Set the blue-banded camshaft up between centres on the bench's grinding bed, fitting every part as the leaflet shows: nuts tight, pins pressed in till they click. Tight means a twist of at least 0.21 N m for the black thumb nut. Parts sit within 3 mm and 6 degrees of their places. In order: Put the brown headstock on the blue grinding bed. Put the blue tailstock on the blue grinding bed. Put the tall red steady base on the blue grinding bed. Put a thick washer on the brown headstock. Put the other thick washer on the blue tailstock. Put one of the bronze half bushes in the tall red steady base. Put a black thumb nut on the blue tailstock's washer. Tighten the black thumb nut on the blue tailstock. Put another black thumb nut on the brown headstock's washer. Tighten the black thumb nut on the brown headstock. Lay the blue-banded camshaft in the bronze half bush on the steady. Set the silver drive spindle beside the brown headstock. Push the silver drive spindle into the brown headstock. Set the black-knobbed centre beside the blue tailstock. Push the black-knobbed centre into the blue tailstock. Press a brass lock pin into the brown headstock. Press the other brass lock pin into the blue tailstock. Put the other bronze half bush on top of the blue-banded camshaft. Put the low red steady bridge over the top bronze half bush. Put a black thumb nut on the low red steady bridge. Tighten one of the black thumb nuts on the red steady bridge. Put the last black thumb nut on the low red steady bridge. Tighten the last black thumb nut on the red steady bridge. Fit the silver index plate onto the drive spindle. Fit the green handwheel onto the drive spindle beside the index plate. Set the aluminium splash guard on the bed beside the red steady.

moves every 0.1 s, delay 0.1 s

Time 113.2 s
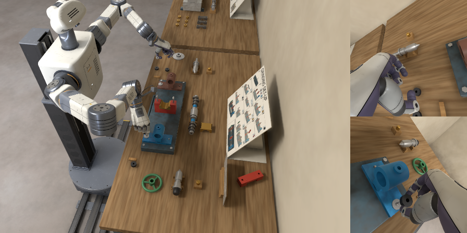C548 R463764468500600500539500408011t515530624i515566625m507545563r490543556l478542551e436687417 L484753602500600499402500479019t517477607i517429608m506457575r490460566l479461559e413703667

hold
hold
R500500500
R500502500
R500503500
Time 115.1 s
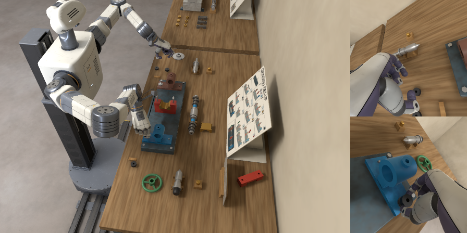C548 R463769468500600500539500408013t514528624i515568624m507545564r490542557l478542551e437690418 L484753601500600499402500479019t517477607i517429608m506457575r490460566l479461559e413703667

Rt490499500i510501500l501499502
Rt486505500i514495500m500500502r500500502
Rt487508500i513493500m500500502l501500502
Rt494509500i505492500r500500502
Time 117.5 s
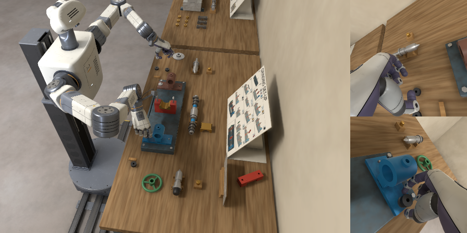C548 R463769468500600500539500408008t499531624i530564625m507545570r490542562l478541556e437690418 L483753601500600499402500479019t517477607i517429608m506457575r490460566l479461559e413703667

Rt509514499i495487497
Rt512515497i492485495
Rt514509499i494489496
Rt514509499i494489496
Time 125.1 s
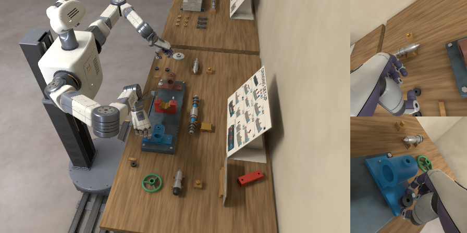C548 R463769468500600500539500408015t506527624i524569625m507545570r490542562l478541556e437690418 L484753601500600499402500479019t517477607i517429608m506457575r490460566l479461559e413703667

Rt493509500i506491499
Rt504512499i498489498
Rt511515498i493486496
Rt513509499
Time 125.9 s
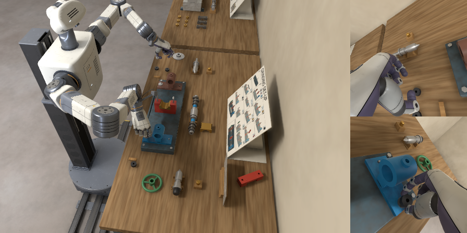C548 R463769468500600500539500408004t504534625i526561625m507545570r490542562l478541556e437690418 L484753601500600499402500479019t517477607i517429608m506457575r490460566l479461559e413703667

Rt513512496i493489495
Rt513513495i493488495
Rt512515495
Rt511516494i498486495
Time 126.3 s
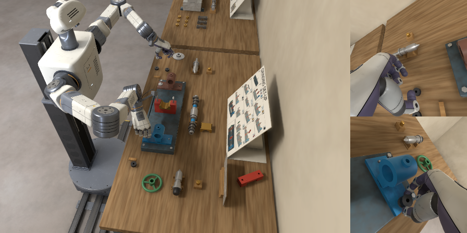C548 R463769468500600500539500408010t510530625i519565625m507545570r490542562l478541556e437690418 L484753601500600499402500479019t517477607i517429608m506457575r490460566l479461559e413703667

Rt505500500i497501500
Rt503498499i498503500
Rt502496500i498505500
Rt499497500i501503500
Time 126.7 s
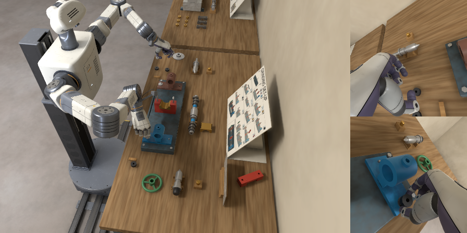C548 R463769468500600500539500408014t516528624i515568625m507545570r490542562l478541556e437690418 L484753601500600499402500479019t517477607i517429608m506457575r490460566l479461559e413703667

Rt492499500i507501500
Rt486503500i513497500
Rt484507500i514493500
Rt490509500i509492500
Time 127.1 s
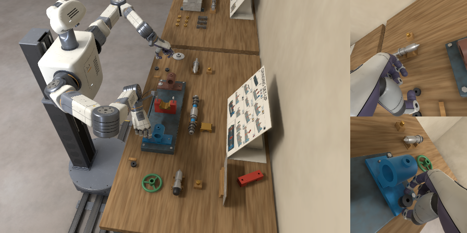C548 R463769468500600500539500408013t502528625i527567625m507545570r490542562l478541556e437690418 L484753601500600499402500479019t517477607i517429608m506457575r490460566l479461559e413703667

Rt500511499i501490498
Rt509514499i495487497
Rt512514498i493486496
Rt513509499i494489497
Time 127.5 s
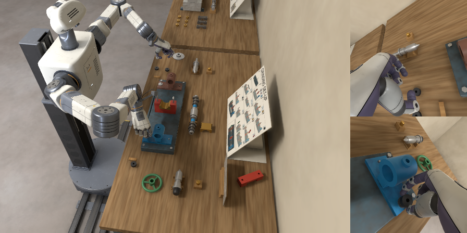C548 R463769468500600500539500408001t501536624i529560625m507545570r490542562l478541556e437690418 L484753601500600499402500479019t517477607i517429608m506457575r490460566l479461559e413703667

Ri494490496
Rt513509498
Rt514510497i494489495
Rt514511496i493489495
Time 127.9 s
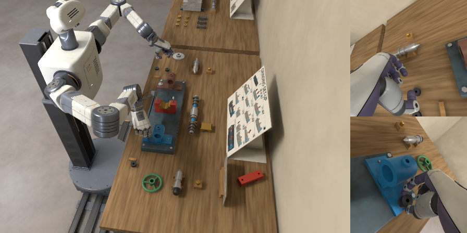C548 R463769468500600500539500408005t504534624i526562625m507545570r490542562l478541556e437690418 L484753601500600499402500479019t517477607i517429608m506457575r490460566l479461559e413703667

Rt514513495i493488495
Rt514514495i494487495
Ri496486495
hold
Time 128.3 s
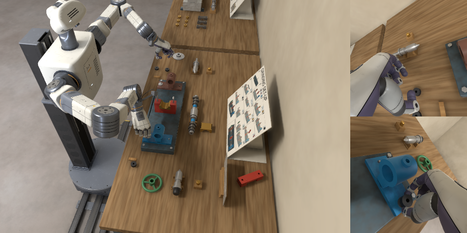C548 R463769468500600500539500408011t512529625i517565625m507545570r490542562l478541556e437690418 L484753601500600499402500479019t517477607i517429608m506457575r490460566l479461559e413703667

Rt504500499i498502500
Rt502497499i499504500
Rt501496500i499504500
Rt496498500i505502500
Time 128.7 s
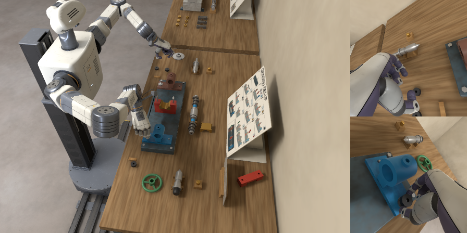C548 R463769468500600500539500408016t515526624i514569625m507545570r490542562l478541556e437690418 L484753601500600499402500479019t517477607i517429608m506457575r490460566l479461559e413703667

Rt488501500i511499500
Rt484506500i515494500
Rt486508500i512493500
Rt496510500i505491499
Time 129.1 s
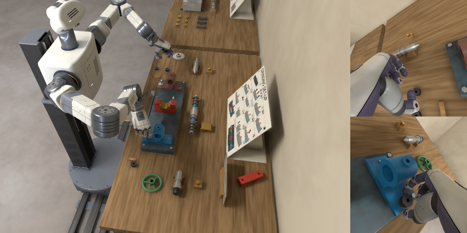C548 R463769468500600500539500408010t499530625i529565625m507545570r490542562l478541556e437690418 L483753601500600499402500479019t517477607i517429608m506457575r490460566l479461559e413703667

Rt506513499i497489498
Rt512515498i493485496
Rt514509499i493488496
hold
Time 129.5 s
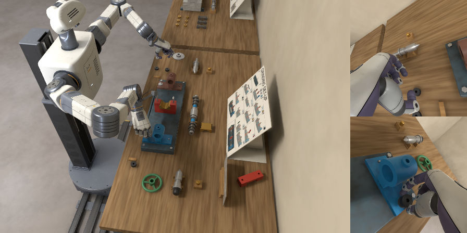C548 R463769468500600500539500408002t501536624i529560625m507545570r490542562l478541556e437690418 L484753601500600499402500479019t517477607i517429608m506457575r490460566l479461559e413703667

Rt513509498i493489495
Rt513511497i493489495
Rt514512496i493488495
Rt515513496i494487495
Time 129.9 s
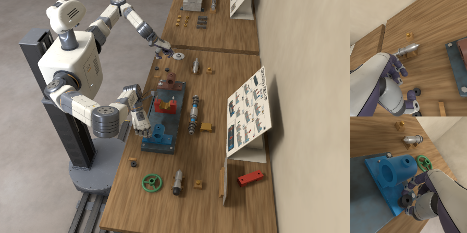C548 R463769468500600500539500408007t504533624i524564625m507545570r490542562l478541556e437690417 L484753601500600499402500479019t517477607i517429608m506457575r490460566l479461559e413703667

R500500501t514514495i494486495
Rt513515495
hold
Rt503500500i498500500
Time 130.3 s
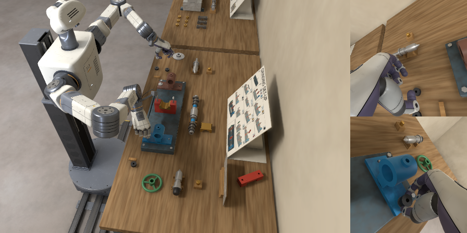C548 R463769468500600500539500408010t515530625i516566625m507545570r490542562l478541556e437690418 L483753601500600499402500479019t517477607i517429608m506457575r490460566l479461559e413703667

Rt502497500i499503500
Rt501496499i499504499
Rt498497499i502503499
Rt490499500i508500500
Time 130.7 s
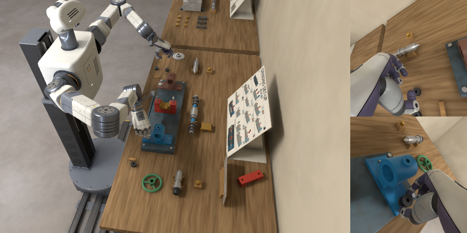C548 R463769468500600500539500408016t516526624i515569624m507545570r490542562l478541556e437690418 L484753601500600499402500479019t517477607i517429608m506457575r490460566l479461559e413703667

Rt485504500i514496500
Rt484508500i514493500
Rt492509500i508492500
Rt502511500i500490499
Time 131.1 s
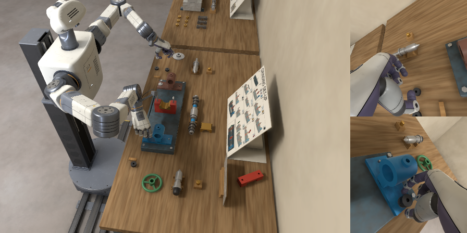C548 R463769468500600500539500408007t498532624i530563625m507545570r490542562l478541556e437690418 L483753601500600499402500479019t517477607i517429608m506457575r490460566l479461559e413703667

Rt510514498i494487496
Rt512514497i493486495
Rt513509499i494490497
R500500500t513508499
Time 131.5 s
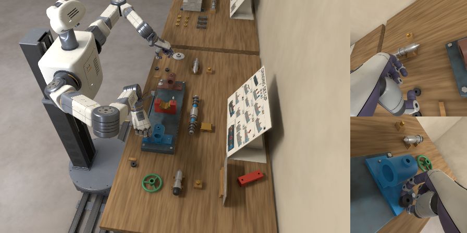C548 R463769468500600500539500408001t501537624i528560625m507545570r490542562l478541556e437690418 L484753601500600499402500479019t517477607i517429608m506457575r490460566l479461559e413703667

Rt513509498i493490496
Rt513510497i493489495
Rt513511496i493488495
Rt513513495i494488495
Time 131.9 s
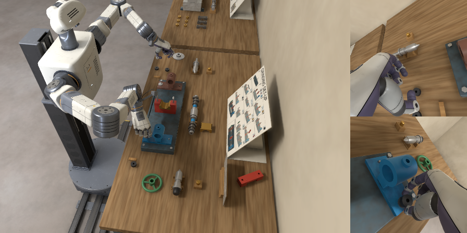C548 R463769468500600500539500408007t506532625i522563625m507545570r490542562l478541556e437690418 L484753601500600499402500479019t517477607i517429608m506457575r490460566l479461559e413703667

Rt512515495i495487495
Rt511516494
hold
Rt503498499i499502500
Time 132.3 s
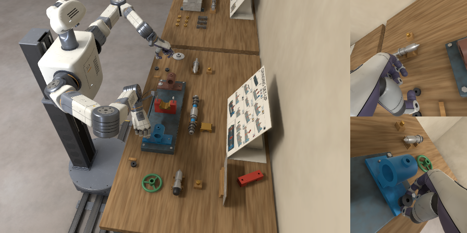C548 R463769468500600500539500408010t515530624i516565625m507545570r490542562l478541556e437690418 L483753601500600499402500479019t517477607i517429608m506457575r490460566l479461559e413703667

Rt502495500i499505500
Rt500496500
Rt493498500i505502500
Rt487502500i512498500
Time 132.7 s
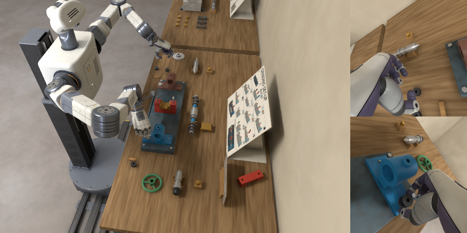C548 R463769468500600500539500408017t514526624i516570625m507545570r490542562l478541556e437690418 L484753601500600499402500479019t517477607i517429608m506457575r490460566l479461559e413703667

Rt484507500i515494500
Rt488509500i511492500
Rt497510500i503490499
Rt507513499i496488497
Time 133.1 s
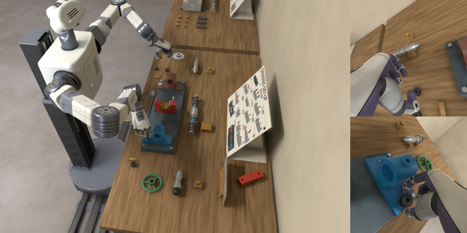C548 R463769468500600500539500408004t498534624i531562625m507545570r490542562l478541556e437690418 L483753601500600499402500479019t517477607i517429608m506457575r490460566l479461559e413703667

Rt512515498i492486495
Rt513509499i493489496
Rt513508499
Rt514509498i495490496
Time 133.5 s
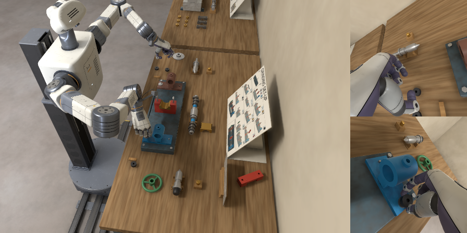C548 R463769468500600500539500408003t502535625i527561625m507545570r490542562l478541556e437690418 L484753601500600499402500479019t517477607i517429608m506457575r490460566l479461559e413703667

Rt513510497i494489495
Rt514511496i494489495
Rt514513495i494488495
Rt513514495i494487495
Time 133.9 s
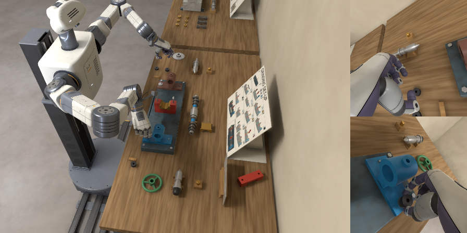C548 R463769468500600500539500408007t506532624i523564625m507545570r490542562l478541556e437690418 L484753601500600499402500479019t517477607i517429608m506457575r490460566l479461559e413703667

Rt512515495
Rt511517495
Rt504500499i498501500
Rt503497499i498504500
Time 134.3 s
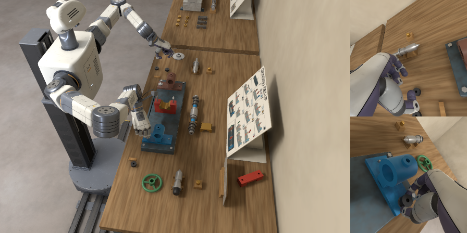C548 R463769468500600500539500408012t514529625i516566625m507545570r490542562l478541556e437690418 L483753601500600499402500479019t517477607i517429608m506457575r490460566l479461559e413703667

Rt502496499i499504500
Rt497498500i503502500
Rt490501500i510499500
Rt484505500i514495500
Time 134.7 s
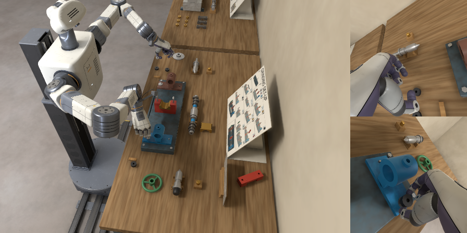C548 R463769468500600500539500408017t512526624i519570625m507545570r490542562l478541556e437690418 L484753601500600499402500479019t517477607i517429608m506457575r490460566l479461559e413703667

Rt485508500i513493500
Rt493509500i506492499
Rt504512500i499489498
Rt511515498i493486496
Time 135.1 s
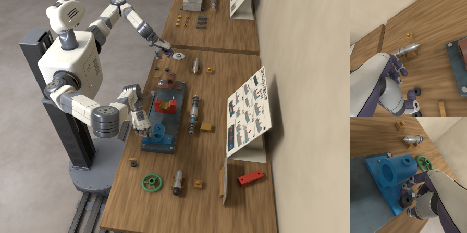C548 R463769468500600500539500408003t499535624i530561625m507545570r490542562l478541556e437690418 L483753601500600499402500479019t517477607i517429608m506457575r490460566l479461559e413703667

Rt514510499
hold
Ri494489496
Rt514510497i494489495
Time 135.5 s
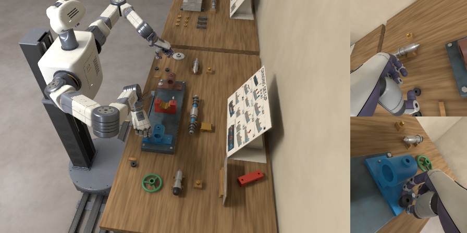C548 R463769468500600500539500408003t502535625i527561625m507545570r490542562l478541556e437690418 L483753601500600499402500479019t517477607i517429608m506457575r490460566l479461559e413703667

Ri493488495
Rt515512496i493488495
Rt515514495i494487495
Rt514515495i495486495
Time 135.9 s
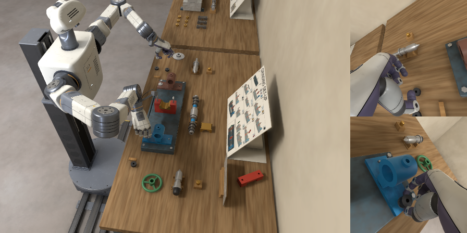C548 R463769468500600500539500408008t507531624i521565625m507545570r490542562l478541556e437690418 L484753601500600499402500479019t517477607i517429608m506457575r490460566l479461559e413703667

hold
Rt505500500i497500500
Rt503498499i499502500
Rt502496499i500504500
